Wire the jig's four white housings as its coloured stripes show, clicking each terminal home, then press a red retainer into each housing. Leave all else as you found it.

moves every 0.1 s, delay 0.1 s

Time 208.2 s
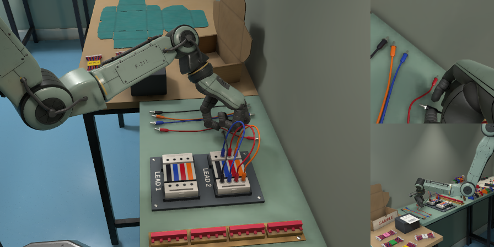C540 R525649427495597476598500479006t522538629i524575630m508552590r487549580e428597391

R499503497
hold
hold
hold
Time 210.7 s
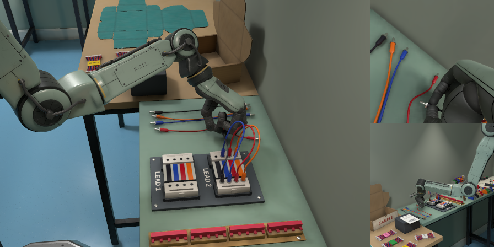C540 R525649426495597476598499479000t523545629i525566631m508553581r487550572e428597390

R500488500
R500486500
R500486500
R500490500
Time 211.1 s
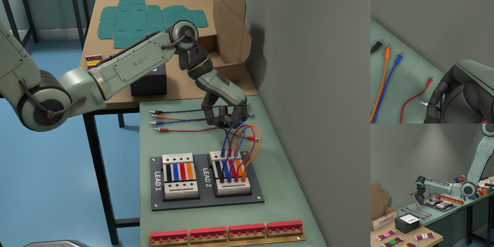C540 R525643426495597476598499479000t523545629i525566631m508552581r487550573e428597391

R500493500
hold
hold
hold
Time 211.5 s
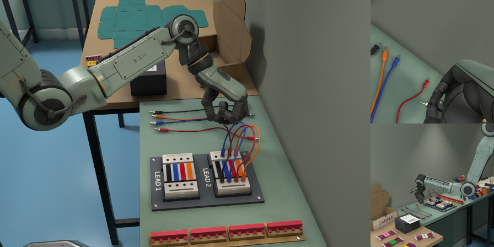C540 R525641426495597476598499479000t523545629i525566631m508552581r487550573e428597391

R500496500498496500500t500503499i501496497r500500499
R499491500496491500500t500504499m500501498r500500498
R499489501494488500500m500501497r500501497
R499488501493486499500
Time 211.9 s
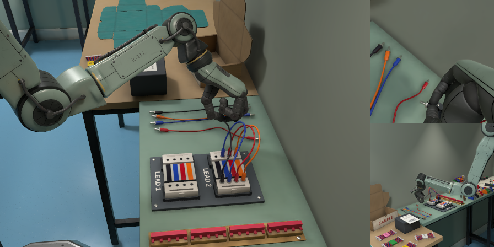C540 R524638426498595470600499490000t523545629i525566631m508553580r487550571e427597390

R499487501493484498500m500500498r500501498
R498488500493484498500i501495497m500500498
R498489499494484498500t500505498i501494497r500501499
R498489499494483498500i501493496r500500499
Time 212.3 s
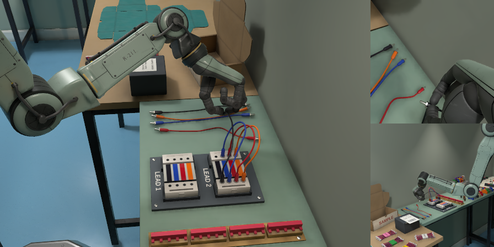C540 R524633425510592461599496516000t523546629i525566631m508553577r487551569e423599387

R498490499495483498500t500506497i501492496m500501499
R498491498495483497500t501507496i502491495r500500499
R498492498496483497500t501508496
R497493497496484497500
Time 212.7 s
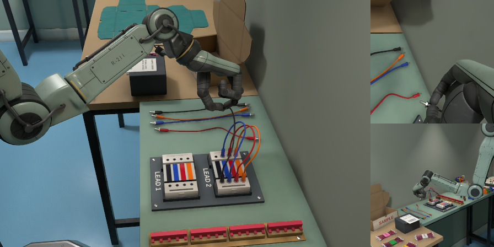C540 R524628425525588459591494542000t523546629i525566631m508554576r487551568e417601383

R497494495496484497500
R497495494496483496500
R496497493496483496500
R495499492496483497500
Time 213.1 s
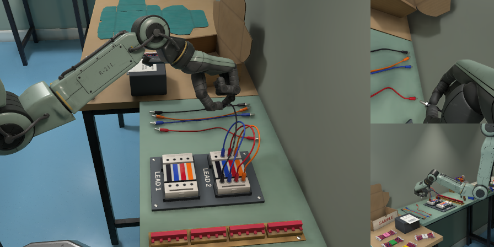C540 R523626422540583462576493564000t523546629i525566631m508554576r487552568e411602377

R495500491496483497500
R495500490497483496500
R494502489497483496500
R494503488496483496500
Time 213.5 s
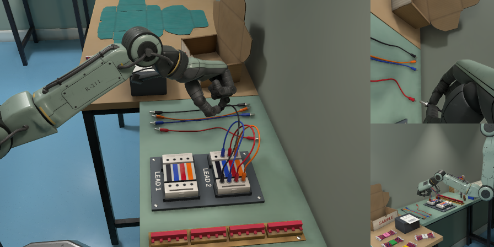C540 R521626418554579470556493582000t523546629i525566631m508554576r487552568e402602372

R494503487496483495500
R494504486496484495500
R494506486497484495500
R494506486497483495500
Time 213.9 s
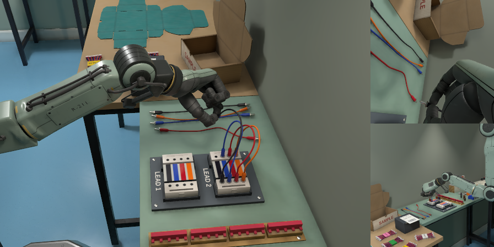C540 R519627413566573481533495594000t523546629i525566631m508554576r487552568e395602369

R495506486497483495500
R496507486497483495500
R498508486498483495500t500507497m500500499
R499508487498483494500t500508496i501491494
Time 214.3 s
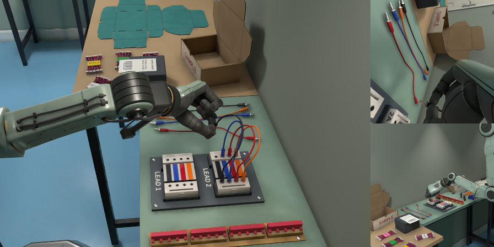C540 R518630408574567495510497599000t523546629i525566631m508554576r487552568e392602370

R500508487498483494500t500507497i501492495
R501508487499484494500t500504498i501494496
R503509488499485495500t500505498
R504509489499486495500t500506497i501493495
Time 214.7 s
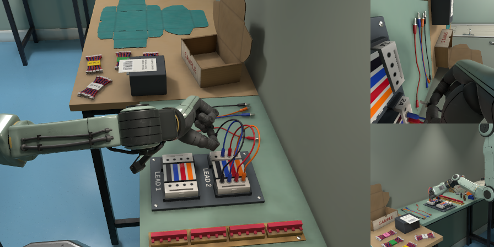C540 R518633403579560514484498599000t522545629i525566631m508554575r487552568e395602372

R503507492500489496500t500505498i501494496
R503504495500493498500t500503499i501495497
R501502497m500500501
R500500499499499500500
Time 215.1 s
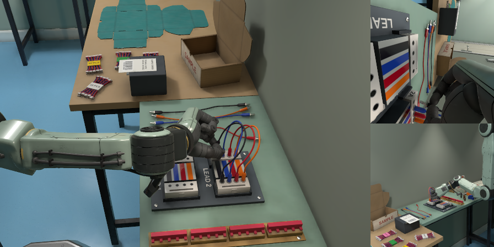C540 R519635400579556525470500595000t522545629i525566631m508554575r487552568e401602372

R500500500m500499501
R500500501500500500500
hold
R500501500501500499500
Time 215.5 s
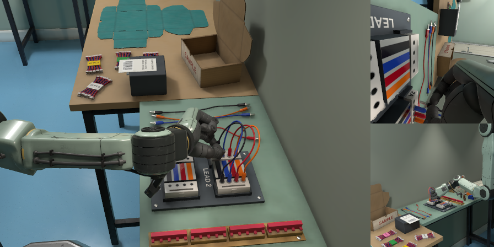C540 R519635400579556525469500595000t522545629i525566631m508554576r487552568e402602372

R500502500502500494500
R500503500503500489500
R499504500504500487500
R499504500504500487500
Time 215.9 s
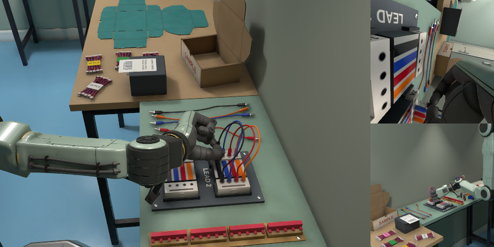C540 R519636400586543528469500595000t522545629i525566631m508554576r487552568e398602372

R499505500503500492500
R500505500501501497500
R500505500
R500505500
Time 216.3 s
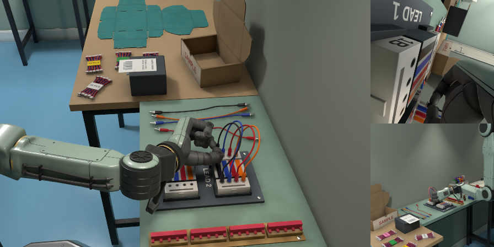C540 R519638401589536528470500595000t522545629i525566631m508554576r487552568e396602373

R499505500
R499504500
hold
Rt501505498i501494496
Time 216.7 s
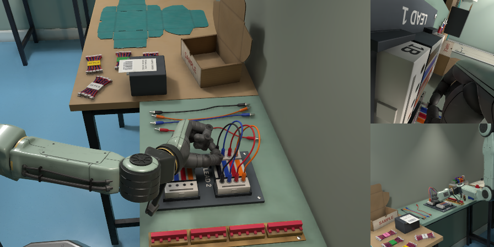C540 R519639401589536528470500595000t522545629i525566631m508554576r487552568e396602373

Rt501506498i501493496
Rt501507497i501492495
Rt502509496i502490494
R500503500t503516492i504484489m500500501r500500501
R500505500t503519489i504481486
R499508500m500501500
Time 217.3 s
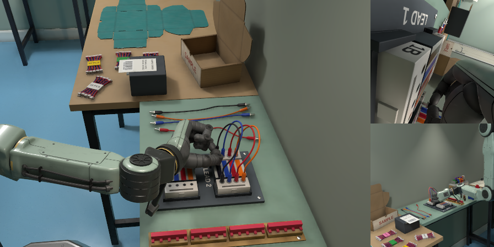C540 R519639401589536528470500595000t522545629i525566631m508553577r487552568e396602373

R499509500t503520489r500500499
R499511500i504480486m500500499
R499513500
R499513500t504520488i504481487m500500499
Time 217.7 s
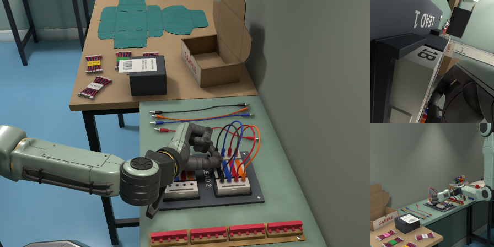C540 R519642400589535528470500595000t521546629i525566631m508554576r487552568e397602373

R499515501
R499518501
hold
R499515501
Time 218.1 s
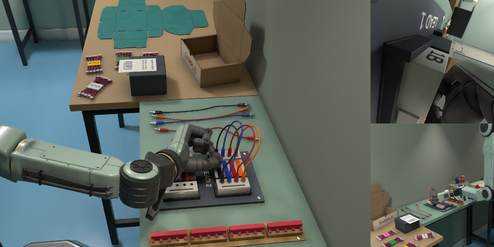C540 R519642400590534528470500595000t521547629i525566631m508554576r487552567e397602373

R499510501
R499507501
R499505501
R499504501
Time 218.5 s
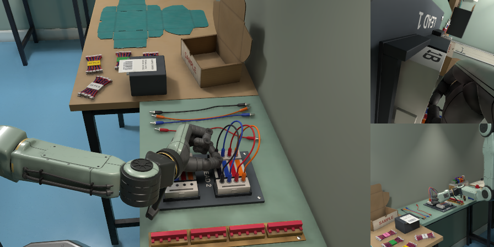C540 R519642400589536528470500595000t521547629i525566631m508554576r487552567e397602373

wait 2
R499503501t502510494i502490494
R499502501t499500500i500499500
Rt500499500i500501500
R499501500t500499500
R495497499500500502500t500499500i500502500
R489491498500500505500t500499500
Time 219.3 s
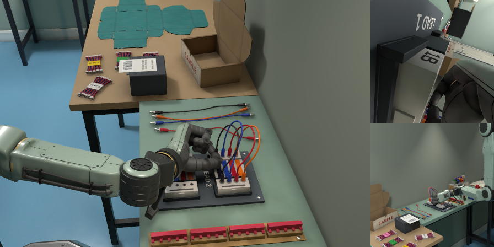C540 R519642400589536528470500595000t521545629i525567631m508554576r487552567e396602373

R485485497500501510500t500495500i499505500m500500501r500500501
R484482498500503514500t501492500i499508500m500499506r500498506
R487486503500505516500t501489500i499510500m500499507r500497508
R492493508500507517500t501489500i499511499m500500507r500497508
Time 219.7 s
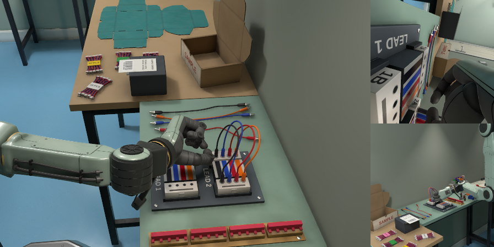C540 R513636399584548526472496596003t521541629i524572631m508554577r487551569e392602374

R495498512501508516500m499500507r500499506
R496500514501509516500m499499506r500500504
R496501515501509516500t500499500m500499505r500500503
R496502515502509515500
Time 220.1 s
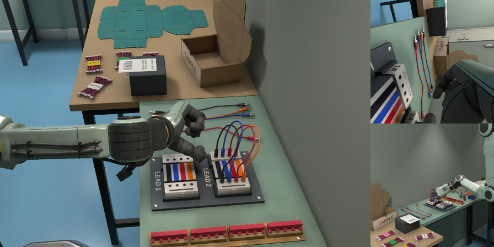C540 R509636404569570515489490599018t522530629i523583630m508553588r487548578e391602372

R497503515503509515500
R498503516503509515500
R497504516504509515500
R496504516504509515500
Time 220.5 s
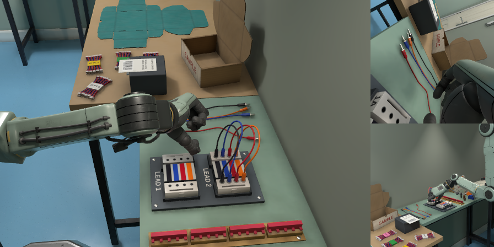C540 R507638410555583510504486599018t522530629i523583630m508552589r487548580e394602371

R495504516504509515500
R494505517504510515500
R492505517503510515500
R491505517503510515500
